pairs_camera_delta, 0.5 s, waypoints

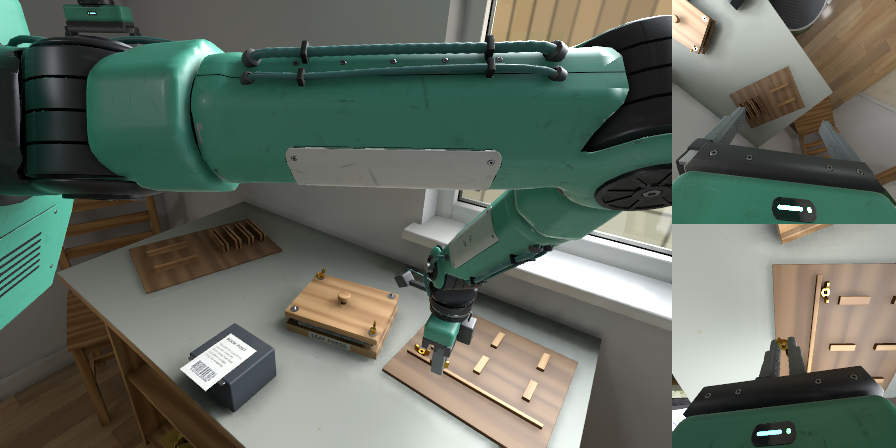R 188 254 686, -1 90 44, 52 -37 77, 12. L -472 -321 794, -2 90 44, -100 -1 -2, 110. Base. Camera 614, 1 -90 -45

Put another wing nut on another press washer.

R: position x=-96 y=-54 z=+42 rotation rx=+0.5 ry=-33.5 rz=-16.2 grip=-12 | L: position x=+1 y=+0 z=+0 | base forward=+0 left=+0 turn_left=+0.0
